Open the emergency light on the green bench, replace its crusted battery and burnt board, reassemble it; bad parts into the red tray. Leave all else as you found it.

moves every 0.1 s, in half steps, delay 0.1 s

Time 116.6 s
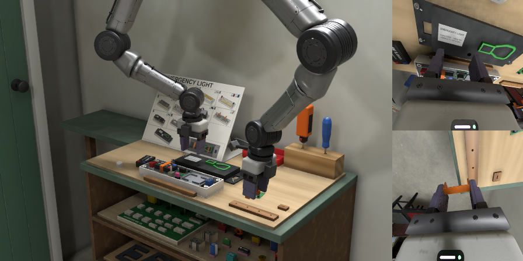C520 R538668576491599508563500577046e570558530 L491673671500600500583500445054e426580688

L379502517500490500500
L381502516500492500500e433446513
L389502516500492500500e443450512
L403502511500492500500e453456506
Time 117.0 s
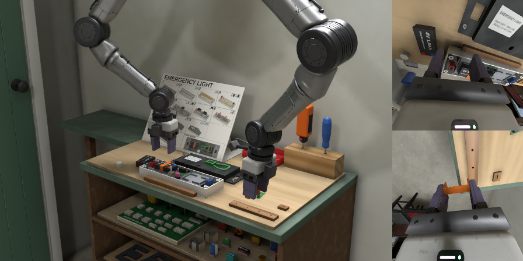C520 R538668576491599508563500577046e570558530 L466673674500600500587500451054e410569690

L430502508500494500500e467468500
L456502506e482480501
L480500502500498500500e492492500
L494500500e497498500
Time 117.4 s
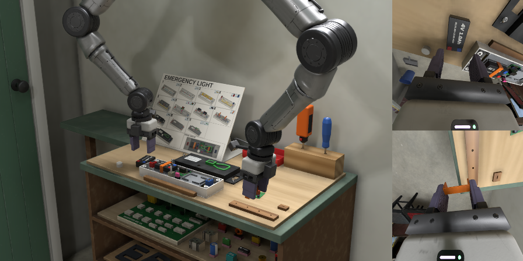C520 R538668576491599508563500577046e569557530 L450673676500600500589500454054e403562691

hold
hold
L500500500
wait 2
L501506504
L504512510
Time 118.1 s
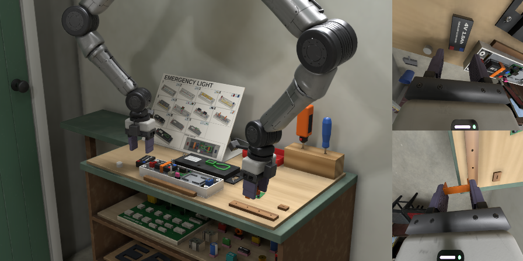C520 R538668576491599508563500577046e569558530 L449673676500600499589500455054e402562691

L509522519500502500500
L512528522500504500500
L514534520
L508536514500502500500
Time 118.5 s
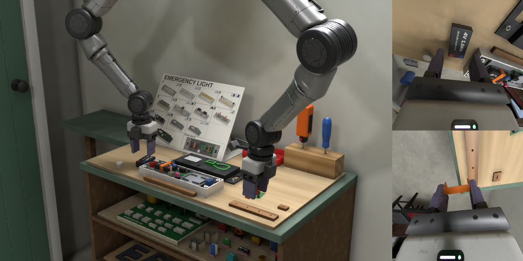C520 R538668576491599508563500577046e569558530 L451677679500600500589500454054e405565693

L503536509
L501532504
L500524500
L501516499
